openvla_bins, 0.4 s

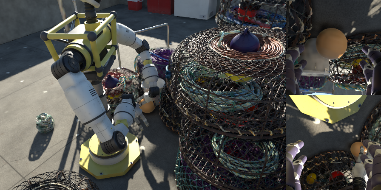R -46 206 2022, 20 51 84, -55 -65 53, 202, tips 29 -115 234, 29 114 235, -29 114 235, -29 -114 234. L 63 63 2449, -14 30 95, -94 25 -21, 199, tips 29 112 235, 29 -112 235, -29 -113 234, -29 113 235. Camera 1676, -7 -82 -57

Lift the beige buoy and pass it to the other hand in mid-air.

128 128 128 128 128 128 255 128 128 128 128 128 128 128 128 128 128 128 128 130 134 133 136 130 131 252 128 128 128 128 128 128 128 128 128 128 128 128
